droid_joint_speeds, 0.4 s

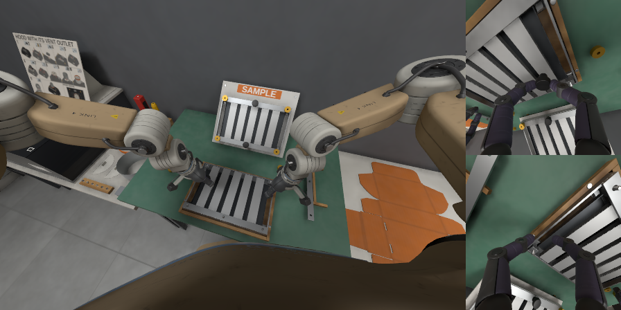R joints 90 27 -115 126 -68 -19 77, 288 -197 66, 8 4 -100, -32 95 1, 29, tips 0 -23 146, 0 22 146. L joints 93 10 -115 106 -52 -16 40, 370 51 86, 20 -24 -95, 79 62 1, 19, tips 0 18 145, 0 -18 146. Torso joints 604. Base. Camera 90 -11 603, 58 -8 -81, -14 -99 0

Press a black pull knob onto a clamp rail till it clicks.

[0.02, 0.75, -0.02, -0.31, 0.05, 0.24, -0.05, 0.77, 0.000, 0.000, 0.000, 0.000, 0.000, 0.000, -0.01, -0.28, 0.09, 0.53, -0.14, -0.20, 0.08, 0.97, 0.000, 0.000, 0.000, 0.000, 0.000, 0.000, -0.001, 0.000, 0.000, 0.000]
